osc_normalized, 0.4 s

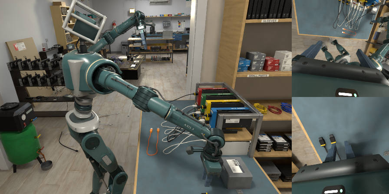R 236 -751 882, -6 4 -100, 57 82 0, 27. L 453 10 1330, -9 -43 -90, -59 -71 40, 110. Base. Camera -287 -1109 1514, 51 77 -39, 83 -56 -3

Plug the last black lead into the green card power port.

[0.000, 0.000, 0.000, 0.000, 0.000, 0.000, 0.51, 0.000, 0.000, 0.000, 0.000, 0.000, 0.000, -1.00, -0.063, -0.094, 0.000]
